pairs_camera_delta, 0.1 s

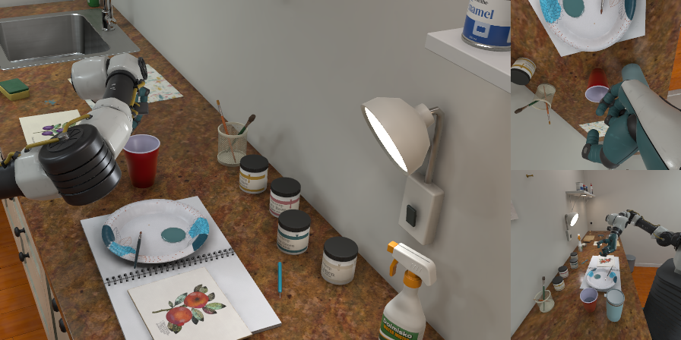R -245 -140 1467, 42 -31 85, -34 82 47, 12, tips 17 27 106, 18 65 107, 6 43 74, -10 40 66, -21 39 59. Camera 959, 4 -85 -52

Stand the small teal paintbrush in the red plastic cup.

position x=+14 y=+4 z=+37 rotation rx=+8.7 ry=-2.9 rz=+11.1 grip=+2 thumb thumb_x=+0 thumb_y=-1 thumb_z=+0 index index_x=+0 index_y=+3 index_z=+0 middle middle_x=+0 middle_y=+0 middle_z=+1 ring ring_x=+0 ring_y=+0 ring_z=+0 little little_x=+1 little_y=+0 little_z=+0
